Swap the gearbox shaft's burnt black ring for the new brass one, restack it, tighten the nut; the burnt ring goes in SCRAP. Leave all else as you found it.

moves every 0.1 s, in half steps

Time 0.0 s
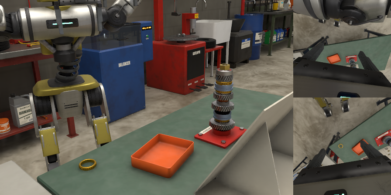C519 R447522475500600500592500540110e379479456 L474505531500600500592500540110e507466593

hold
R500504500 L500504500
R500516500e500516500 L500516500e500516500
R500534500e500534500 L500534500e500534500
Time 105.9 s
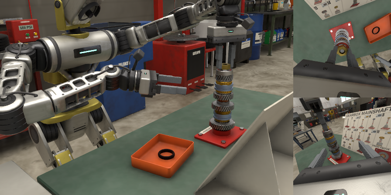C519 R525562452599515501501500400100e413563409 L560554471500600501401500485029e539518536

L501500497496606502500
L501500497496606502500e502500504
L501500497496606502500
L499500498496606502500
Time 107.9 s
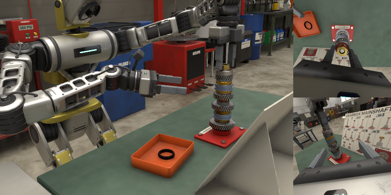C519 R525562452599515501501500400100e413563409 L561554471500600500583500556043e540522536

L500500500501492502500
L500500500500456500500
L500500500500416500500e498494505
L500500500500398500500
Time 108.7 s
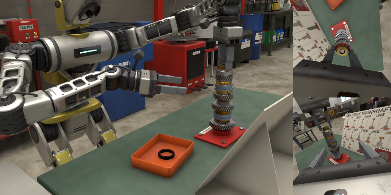C519 R525562452599515501501500400100e413563409 L560554471499600500474500597043e539521536

L500500500500396500500
L500500500501394502500e496490502
L500500500501394502500
L500498500500396500500
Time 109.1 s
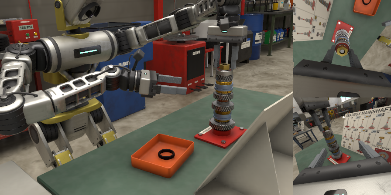C519 R525562452599515501501500400100e413563409 L560554471499600500412500548043e539519537

L500500500500396500500
L500500500501394502500
L500500500503394501500
L500500500502394499500
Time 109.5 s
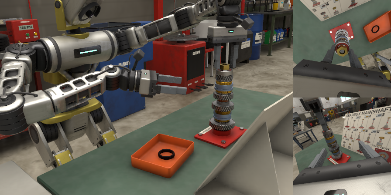C519 R525562452599515501501500400100e413563409 L561554471499600500405499470043e539518537

L500500500500394500500
L500500500500396500500
L500500500501396502500
L499500498501394502500e496488502
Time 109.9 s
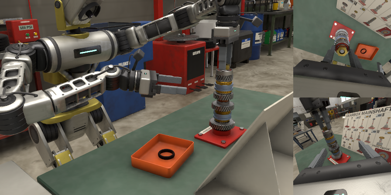C519 R525562452599515501501500400100e413563409 L560554471499600500455499411043e538518537

L500500500500394500500
L500500500502396499500
L500500500503396501500
L500500500501394502500
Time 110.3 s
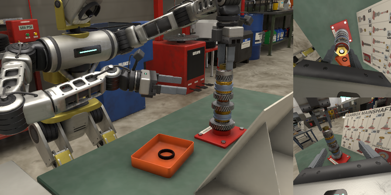C519 R525562452599515501501500400100e413563409 L560554471499600500533500406043e538515537

L500500500500394500500
L500500500500394500500
L499500498500402500500
L500500500501440502500
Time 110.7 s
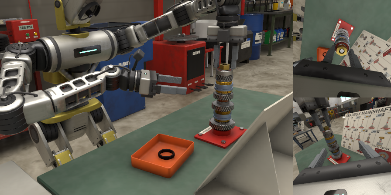C519 R525562452599515501501500400100e413563409 L560554471500600499588500453043e537514538

L500500500501480502500
hold
hold
L498500501500500500475
hold
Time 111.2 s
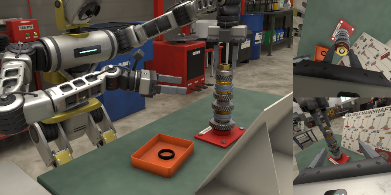C519 R525562452599515501501500400100e413563409 L560554471499600500590501457043e537514537

hold
hold
L503500501500526500500
L503500501499570498500
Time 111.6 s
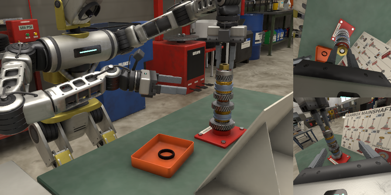C519 R525562452599515501501500400100e413563409 L560554471499600500586501450029e537514537

L503500501499600498500
L502500499499608498500e500502500
L502500499497610499500
L502500499497610499500
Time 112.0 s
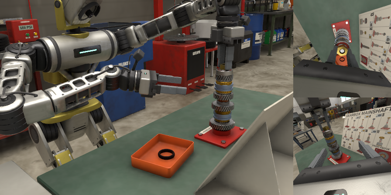C519 R525562452599515501501500400100e413563409 L560554471499600501524501403029e538516537

L502500499497608499500
L502500499497610499500
L504500498497610499500
L504500498496610500500
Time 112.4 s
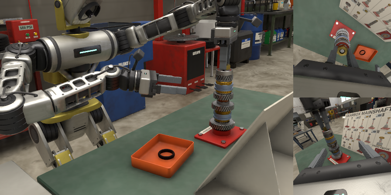C519 R525562452599515501501500400100e413563409 L560554471500600501444501417029e538517537

L503500496496610500500
L501500497496610502500
L501500497496608502500
L501500497496608502500
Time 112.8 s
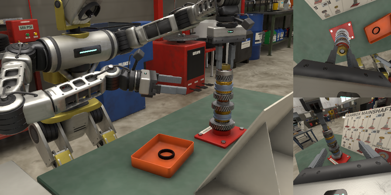C519 R525562452599515501501500400100e413563409 L560555471500600501401500485029e539519537

L501500497496604502500e501500502
L500500496496594502500
L500500496496580502500
L498500496499568503500
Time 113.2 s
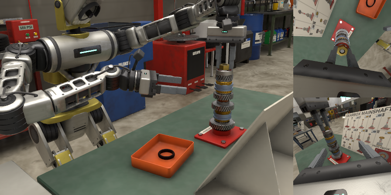C519 R525562452599515501501500400100e413563409 L561555471500600501415500553029e539519537

L498500496499558503500
L498500496499550503500
L499500498499538503500
L499500498499528503500
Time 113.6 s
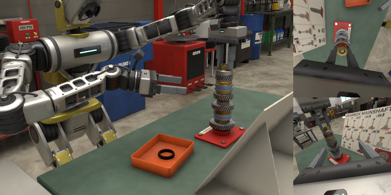C519 R525562452599515501501500400100e413563409 L561555471500600500441500581029e539520537

L499500498499522503500
L499500498498520501500
L498500496498520501500
L499500498499520503500
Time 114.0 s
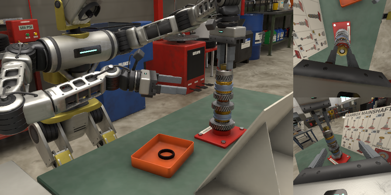C519 R525562452599515501501500400100e413563409 L561555471500600500454500589029e539520537

L499500498498522501500
L499500498498522501500
L499500498498518501500
L499500498498512501500
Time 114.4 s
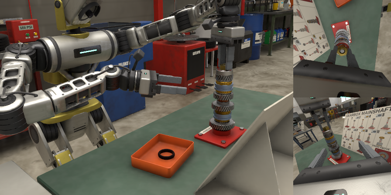C519 R525562452599515501501500400100e413563409 L561555471500600500467500594029e539520537

L499500498498510501500
L499500498498510501500
L499500498500512500500
L500500500500498500500
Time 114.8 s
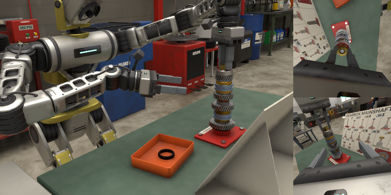C519 R525562452599515501501500400100e413563409 L561555471500600500470500595030e539521537

hold
hold
L500500500500500500500
hold
L500500500500500500521
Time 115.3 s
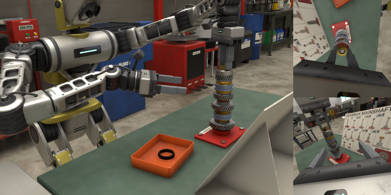C519 R525562452599515501501500400100e413563409 L561555471500600500468500595030e539521537

hold
L500494500
L500486500
L504476503499500498505
